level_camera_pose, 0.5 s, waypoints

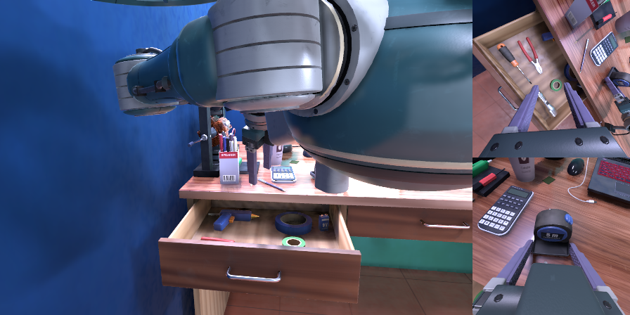R 284 298 903, -12 71 69, 99 -1 17, 74. L 50 211 688, 3 90 43, 59 -36 73, 52. Camera 451, -1 25 97, 100 3 0
R571574476488571569599499517074 L513553422503590543559464573052

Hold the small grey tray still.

R553574460453571553574500567069 L521553433511582555594473521052
